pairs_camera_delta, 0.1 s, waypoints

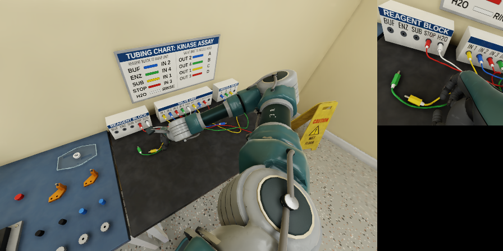R -127 95 675, -28 76 58, -28 -64 71, 10, tips 18 29 107, 18 65 108, 7 43 74, -10 40 66, -21 39 60. Base. Head -49 46. Camera 594, 0 -69 -72

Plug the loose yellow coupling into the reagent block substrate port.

position x=-28 y=+13 z=+3 rotation rx=+0.4 ry=+0.1 rz=+0.6 grip=+1 thumb thumb_x=+0 thumb_y=+0 thumb_z=+0 index index_x=+0 index_y=+1 index_z=+0 middle middle_x=+0 middle_y=+1 middle_z=-1 ring ring_x=+0 ring_y=+1 ring_z=-1 little little_x=+0 little_y=+0 little_z=-1 | base forward=+0 left=+0 turn_left=+0.0 | head pan=+0.9 tilt=+0.0
